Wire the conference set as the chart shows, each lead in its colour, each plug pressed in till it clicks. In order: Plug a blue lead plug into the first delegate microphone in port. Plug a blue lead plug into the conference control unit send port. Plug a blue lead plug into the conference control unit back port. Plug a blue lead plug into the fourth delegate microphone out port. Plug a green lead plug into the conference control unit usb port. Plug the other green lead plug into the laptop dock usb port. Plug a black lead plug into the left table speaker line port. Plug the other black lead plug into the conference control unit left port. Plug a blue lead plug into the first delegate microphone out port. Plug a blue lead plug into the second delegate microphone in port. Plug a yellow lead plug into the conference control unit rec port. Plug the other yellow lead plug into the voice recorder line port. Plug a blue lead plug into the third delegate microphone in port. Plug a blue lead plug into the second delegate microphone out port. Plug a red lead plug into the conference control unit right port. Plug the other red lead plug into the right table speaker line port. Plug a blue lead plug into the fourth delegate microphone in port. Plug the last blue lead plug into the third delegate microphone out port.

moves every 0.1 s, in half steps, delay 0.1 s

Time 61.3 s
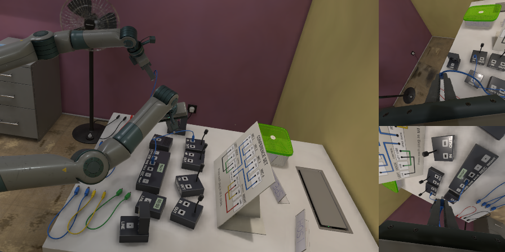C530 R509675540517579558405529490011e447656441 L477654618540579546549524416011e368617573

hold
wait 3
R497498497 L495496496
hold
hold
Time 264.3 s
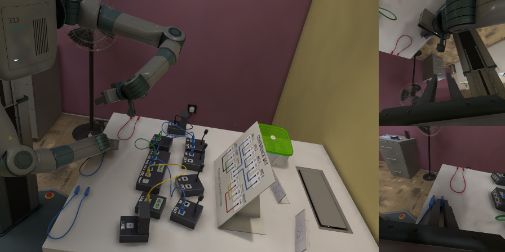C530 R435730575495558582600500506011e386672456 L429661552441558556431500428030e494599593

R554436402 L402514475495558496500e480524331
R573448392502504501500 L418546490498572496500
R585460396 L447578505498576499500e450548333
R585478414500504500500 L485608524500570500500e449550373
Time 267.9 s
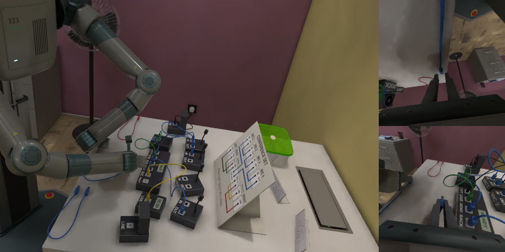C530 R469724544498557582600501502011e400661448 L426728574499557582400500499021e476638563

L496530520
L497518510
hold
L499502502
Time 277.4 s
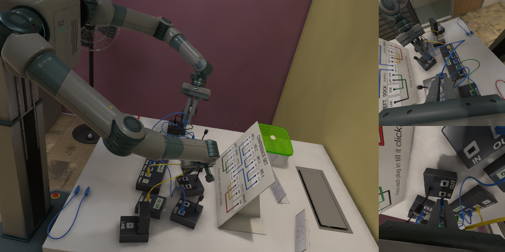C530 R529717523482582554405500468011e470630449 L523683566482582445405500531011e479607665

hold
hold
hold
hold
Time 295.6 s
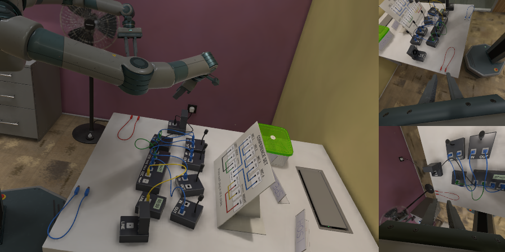C530 R509657585466579551470542414030e471601489 L444661677522586455407505463030e344593710

R483500546537454448500 L493554497564512501500
R479502548536454447500 L494558492568512502500
R476502548536456447500 L497560485571514504500
R472502550534456445500 L501564480573514508500e599514467
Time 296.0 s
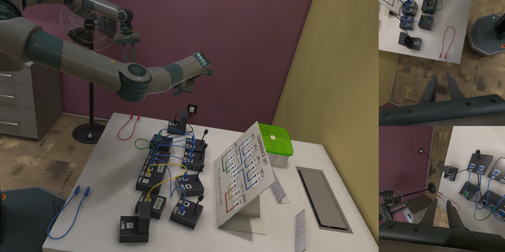C530 R506657593475576559511563423030e469606486 L442671677520597487405516474030e347592709

R469504554532456441500 L503568471578516512500e630524448
R462504559531454437500 L503574461583516516500e657538424
R455508564529454433500 L505580447583516518500
R450508568528456430500 L507582434580514522500
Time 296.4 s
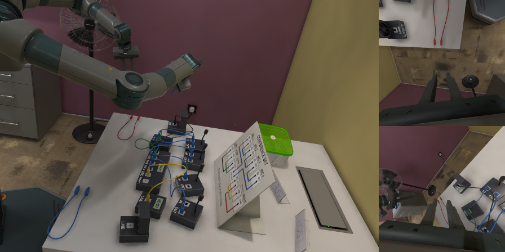C530 R501658603483571568553565445030e467612484 L443683673515594530402518491030e367596701

R445508571527456429500 L513584420574510524500
R439506574524458429500 L513588408564508523500
R434508578521460432500 L516592397546504517500
R431508578519466435500 L517594393528502510500
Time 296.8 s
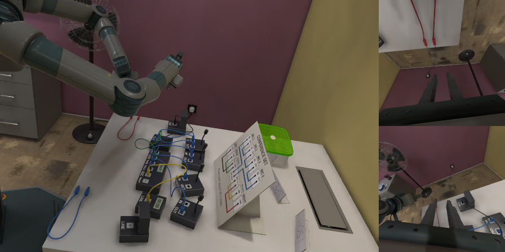C530 R492660616493565576588540474030e465618485 L445699660507573568400506504030e396611676

R428508576514472445500 L518592399
R430506570511478455500 L516586407
R438506560508486471500 L513572430500500500500
R449508546504492485500 L511558452
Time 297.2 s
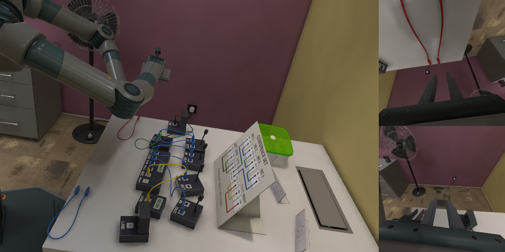C530 R481662629501559581600507494030e463623491 L449715642504564576400500505030e406627651

R468506530 L508538478e507520459
R482504516 L502522491e504508480
hold
R494500501500500500500
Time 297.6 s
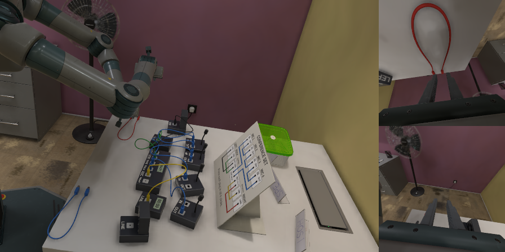C530 R474663636501557582600500498030e462626496 L451723636504564577400500505030e408632642

hold
hold
L500498500
hold
hold
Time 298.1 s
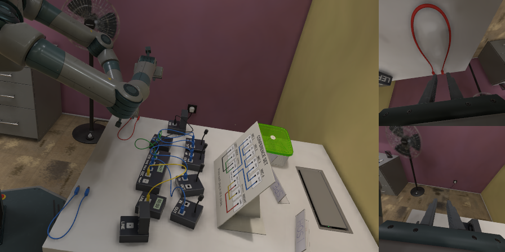C530 R474663636501557582600500498030e462627496 L451724636504565576400500505030e407632643

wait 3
R497498500 L496498502
R496498502 L497498503
hold
hold
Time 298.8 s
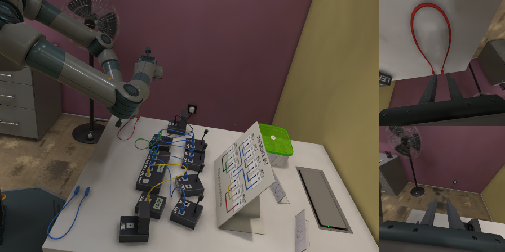C530 R474663636501557582600500498030e462627496 L451724637504565576400500505030e407632643

hold
L498496509500500500491
L498498519
L498502540502500501500
L499510558
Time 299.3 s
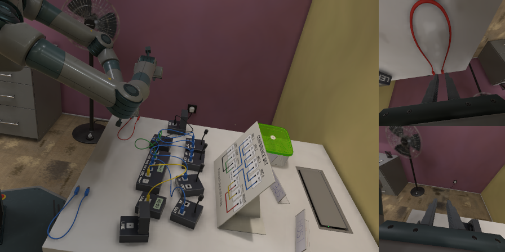C530 R474663636501557582600500498030e462627496 L451724638504565576400500505021e407632644

L498522568503500500500
L499534564503500500500
L498540553
L499538536503500500500
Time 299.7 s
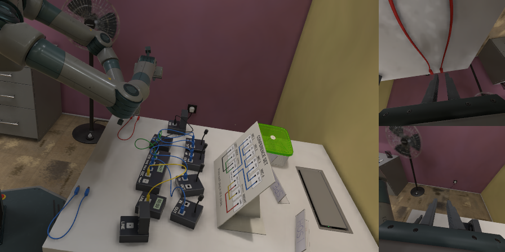C530 R474663636501557582600500498030e462627496 L451727649504564577400500505021e404633648

L498530519
L498518509
L500506503
hold
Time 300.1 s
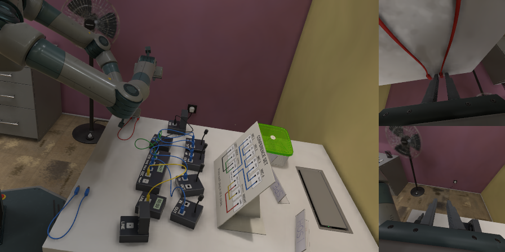C530 R474663636501557582600500498030e462627496 L451733654503562578400499505021e403636647

L499500502500500500479
hold
hold
L497500500
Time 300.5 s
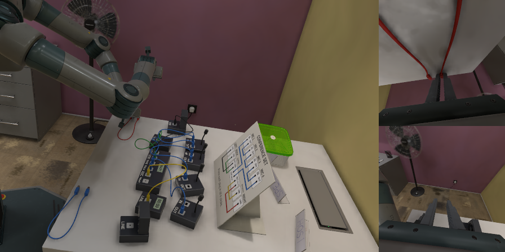C530 R474663636501557582600500498030e462627496 L451733654503562578400499505010e403636647

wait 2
R498500499 L497494500
R500506497 L497482503
R502528494500504500500 L500454516498506499500
R502554491500508500500 L504426527497516500500e503436567
R496588489500512497500 L502416538494538501500
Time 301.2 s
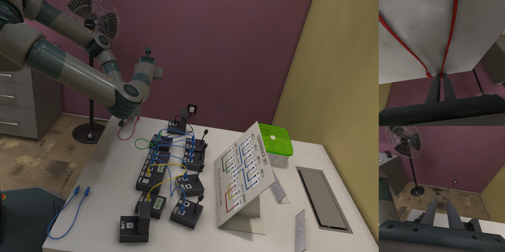C530 R474665636502557582600500498030e462628496 L451731654504563578400500506010e403634650

R489612491500514497500 L498418537496560502500
R477630494500514500500e446584503 L484426526499574502500
R466636501500514500500e437590511 L471432510500578500500e433438613
R455640505501512498500e426594518 L456440487503568500500e418474598
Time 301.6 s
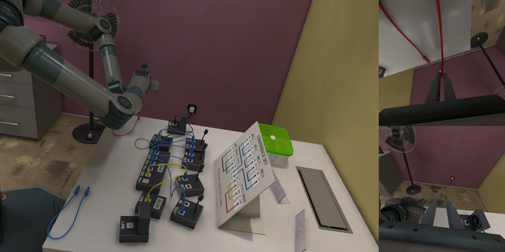C530 R473684634508558581599500490030e455640495 L451716661528565571407500537010e399618669

R447640508501512498500e420594522 L446446471504554498500e424494575
R444628511 L443454459504532498500
R448614510 L446462456
R460592508 L456474462
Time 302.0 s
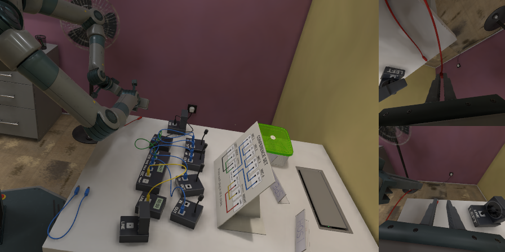C530 R464708636513557581599500484030e441656498 L443707657552564557426500567010e387614684

R472572506500502500500 L470484470501500498500
R485544503 L484492485
R492522501 L494496492
hold
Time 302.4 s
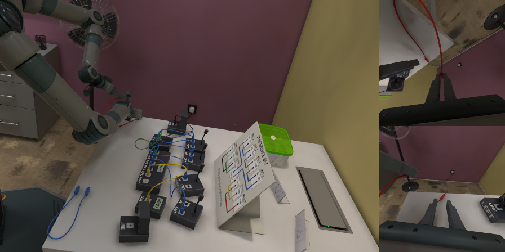C530 R459723637514557581598500483030e433663502 L437703652553563557427500568010e386616683

L498498496
hold
hold
hold
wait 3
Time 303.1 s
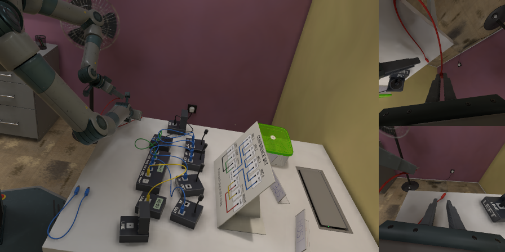C530 R459724637514557581598500482030e433663502 L436703651553563557427500568010e386616683

hold
R500498497
hold
L500498497
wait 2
R501496506
R502496517
R508500538500506500500
R513510554498510499500
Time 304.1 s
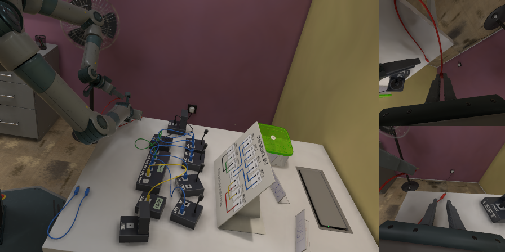C530 R459724638514557581598500482030e433663503 L437703651553563557427500568010e386616683

R514522565498516499500
R516530562498520499500
R512538549500518500500
R508540532500514500500
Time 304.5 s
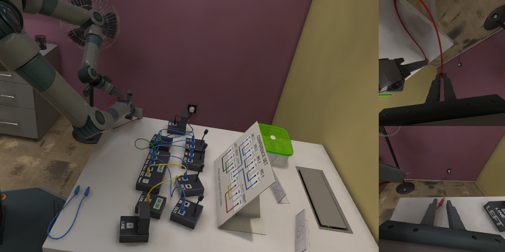C530 R462727649521558579597500475030e427665516 L437703651553563557427500568010e387616683

R505530517
R502518507
hold
hold
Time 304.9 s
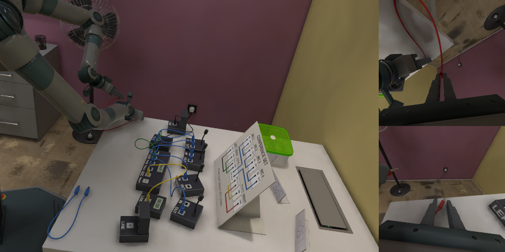C530 R463733654525558578595500469030e421667524 L437703651553563557427500568010e387616683

hold
hold
R497500497500500500470
hold
hold
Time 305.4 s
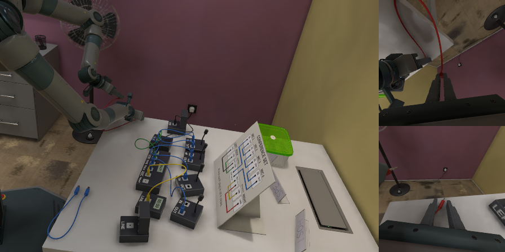C530 R463733654525557578595500469022e421667525 L437703651553563557427500568010e387616683

hold
hold
hold
R498498499 L498490499
R500492497 L498478499
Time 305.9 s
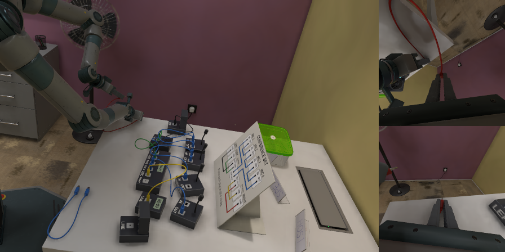C530 R463733654526557578595500469011e421667525 L437703651553563557427500568010e386616683

R502472494e518492491 L500448500
R508446491e526490477 L503416500
R515410484e540484463 L509388502
R523382475e551478454 L513378503
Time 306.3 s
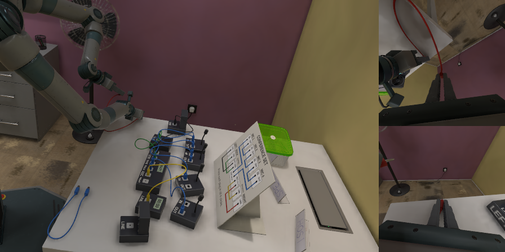C530 R464730653526558578595500469011e422666523 L437696652553563557427500568010e386611685

R531362468e560470448 L519384505
R536358462e564462449 L522396505
R538360459e568456452 L525412505500498500500
R541360456e568450455 L526422503498498499500
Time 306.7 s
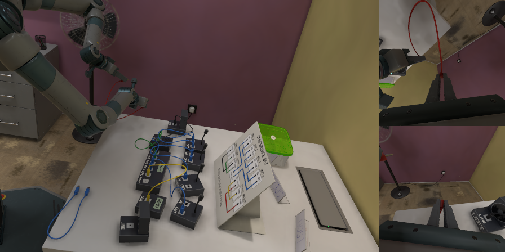C530 R469708648526558578595500469011e431662513 L440676653553563557427500568010e387598689

R541360453e568444455 L528432500492494494500
R543362450 L533438498487490487500
R544366446 L535448495478484482500
R545370444500500503500 L538456495474480479500
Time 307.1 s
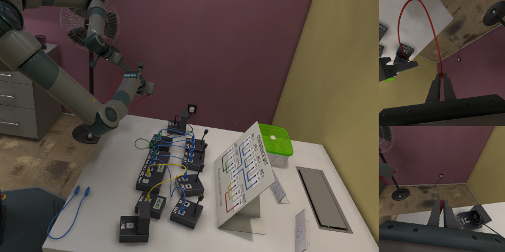C530 R476684640526557578595499469011e443654505 L445663653553564556425505566010e386590691

R543382444502504507500 L538466492471476476500
R538398451502506510500 L533474491471476476500
R526428462502506510500 L523484491477482481500
R516456477 L512490494484490487500
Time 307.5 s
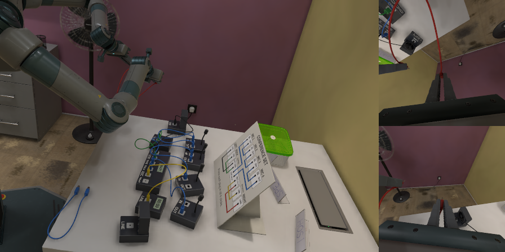C530 R484663631525558578594503467011e452644497 L452657652554566552419526552010e384589692

R503480490 L505494497492496494500
R501492496
hold
hold
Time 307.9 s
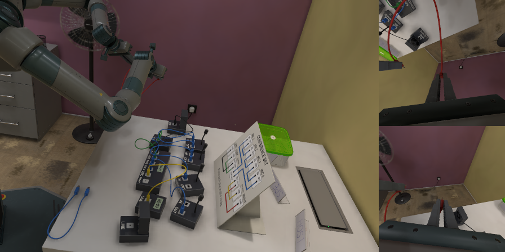C530 R486657628525558577594506466011e454641495 L454656652556567550418534546010e383590693

hold
B498498499
B493492494
B485483486
R496494492502500501500 B476473477
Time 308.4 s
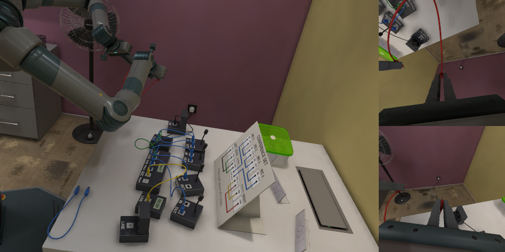C530 R487658626526558577593505465011e453641493 L454656650556567549418534547010e383590691

B469465470
B463459465
R497496495 B459455461
B457453459
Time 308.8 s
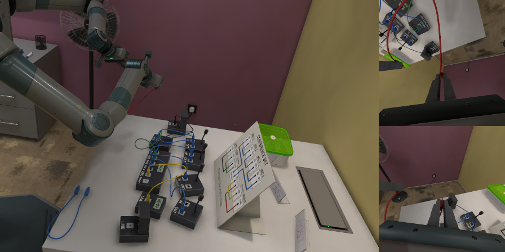C530 R486657594532558575590506457011e441641465 L456656620560567544423534554010e389590668

B457453460
B458455461
B462459464
B468464469
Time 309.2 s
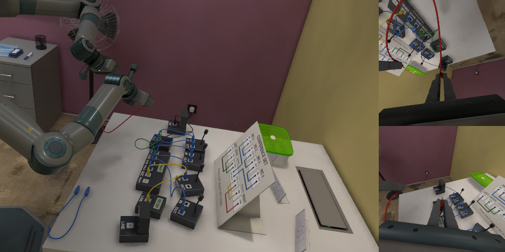C530 R480657550540558571584506447011e421641427 L454656580565567537429534562010e393590635

B475472476
B483481483
B492491491
hold
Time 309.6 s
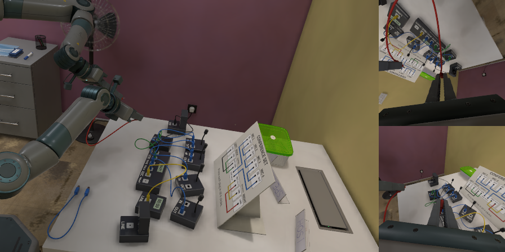C530 R474657522546558568580506441011e406641405 L450655553567566533434533567010e394590614

hold
hold
L495494496500500500500
hold
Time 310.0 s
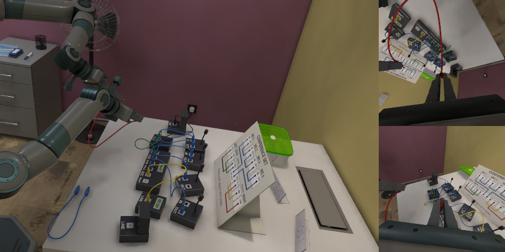C530 R475658522546558567580506440011e405641404 L450656554567567532435534568010e394590613

L495496496
hold
hold
hold
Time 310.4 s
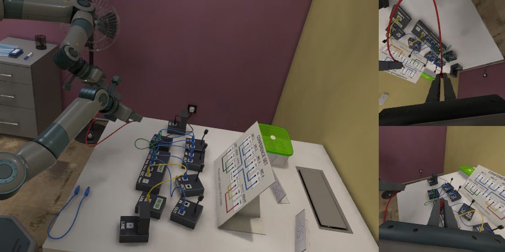C530 R474657521546558567580506440011e405641404 L450656553567567532434534568010e394590613

hold
hold
hold
R499492494502502501500 L500496497496498499500
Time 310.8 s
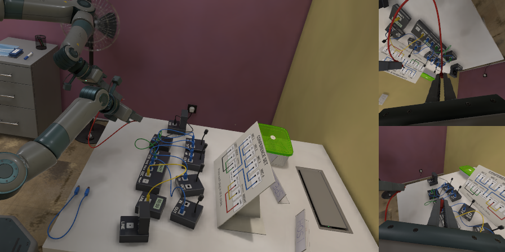C530 R474657522546558567580506440011e405641404 L450656553567567532434534568010e394590613

R503480487503504505500 L505496494490494497500
R509456466507510513500 L516494487475484493500
R516430446513518526500 L528494479460472488500
R521414424517528539500 L538498469443460485500
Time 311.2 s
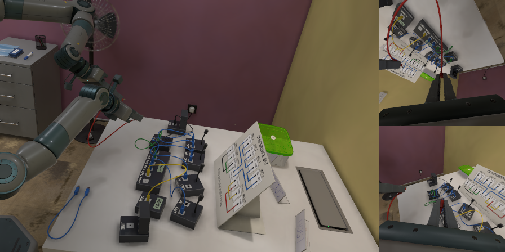C530 R475654520546558567578510438011e406640403 L451656553567568530432539563010e393591614

R521410414522536552500 L543504463433454481500
R522418410526544560500 L544510459427448482500
R518428411528550564500 L544518459426448483500
R517442413528554567500 L543524457426446486500e494562485
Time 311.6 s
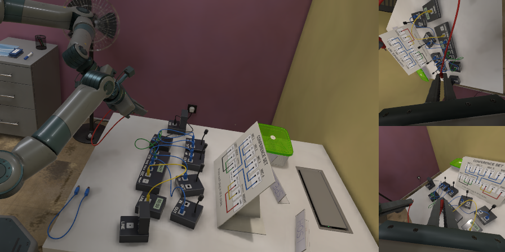C530 R479639505542562566557539427011e408634397 L459656547566571522425562523010e392599613

R514454416528556567500 L540530458428448490500
R512468419527558568500 L538536456431450493500
R509478422527558568500 L538540456434452495500
R508490424525560567500 L535544457438452496500
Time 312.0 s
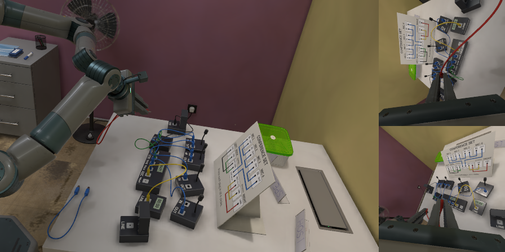C530 R482631490537567564509566426011e409630393 L466662539565575511431565469010e391610611

R507498425523562567500 L534548458442454499500
R502508427521564566500 L531552458446456500500
R501516429521564566500 L531554458448458501500
R500526430519564565500 L530558457450460501500e493562458
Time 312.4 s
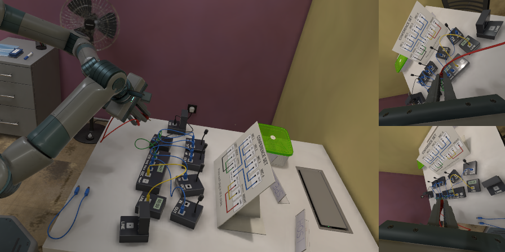C530 R484630477532572562454569444011e408629390 L473671532564577502446546430010e389623605

R499534432519566565500 L528564459453462503500
R497546431517566565500 L528568456458464504500
R494560428515568564500 L527574457459466506500
R491576426514568563500 L528582456465470505500
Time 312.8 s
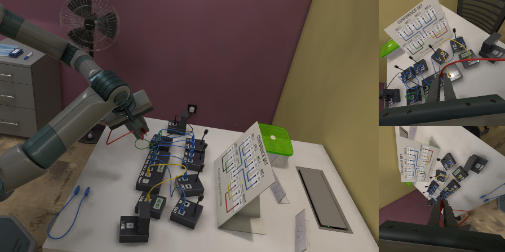C530 R484636464526576559414546478011e405631387 L479682524562578495465521409010e388634597

R488592426513568560500 L528592456469476503500
R485614426510560552500 L525600456480484502500
R484630428506548541500 L522604461489490501500e496542435
R482632436503530525500 L517596467496496499500e498532442
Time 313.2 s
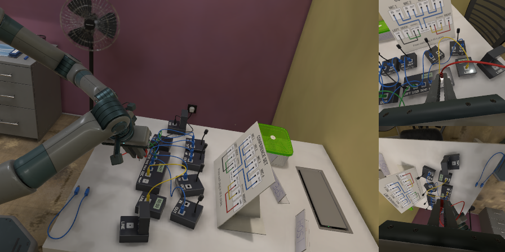C530 R483652451521580556403511520011e399637383 L484698516561579489481502402010e386645587

R482624449 L510582478
R484600466 L504560488
R486576479 L501540496
R489546491 L499518502
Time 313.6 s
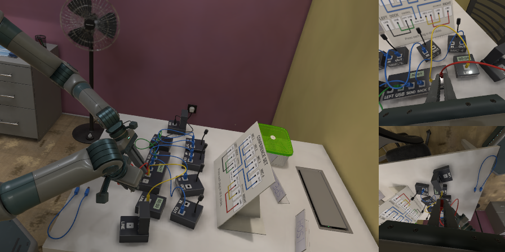C530 R480675441519581555405500532011e390645379 L487714511561578489483500402010e385650578

R494524498
hold
L497498503
R496498502
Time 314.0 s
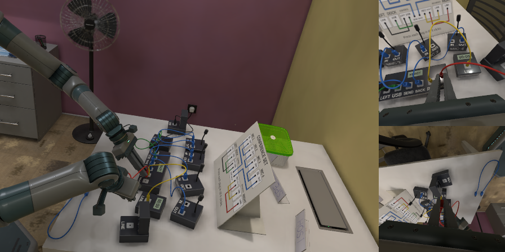C530 R479681440519582555405500532011e387648378 L487717511561578489482500402010e384651577

hold
hold
hold
R499498502
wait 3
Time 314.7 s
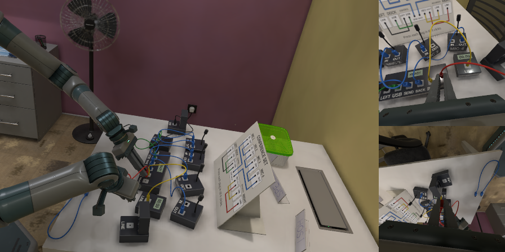C530 R479682440519582555405500532011e387648378 L487717511561578489482500402010e384651577

hold
hold
R497496503 L496498502
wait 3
L497502503
L497508503
L496512502500500497500
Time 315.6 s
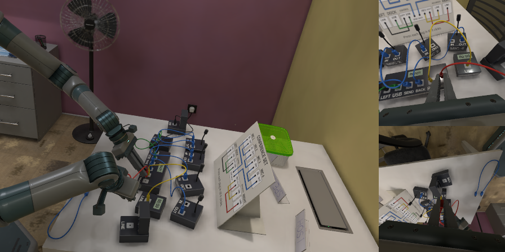C530 R479681440519582555405500532011e387648378 L487717512561578489482500402010e384651577

L496512502
L497510500
L499508502500500500500
L499508502
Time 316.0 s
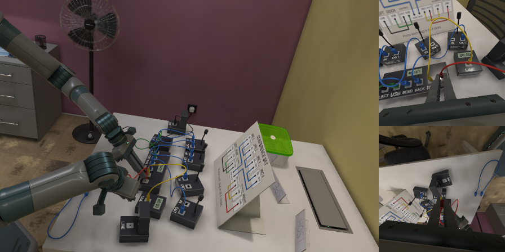C530 R479681440519582555405500532011e387648378 L487719512562578489482500402010e383652577

L499508502
L496508502
hold
L496502502
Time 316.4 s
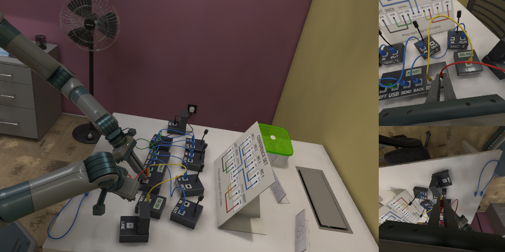C530 R479681440519582555405500532011e387648378 L487721512562578489482500402010e383653576

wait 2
L497506503
L497512503
L497516503
L497516503
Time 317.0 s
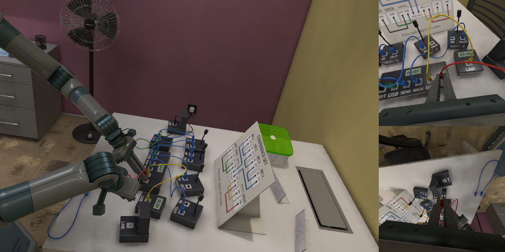C530 R479681440519582555405500532011e387648378 L487722512562577489482500402010e383653576

L497520503
L497522503
L497520503
hold
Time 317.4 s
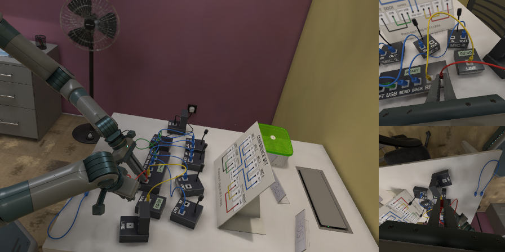C530 R479681440519582555405500532011e387648379 L487723512563577489482500402010e382654575

hold
L497506503
L497500503500500503515
L497498503500500503513
hold
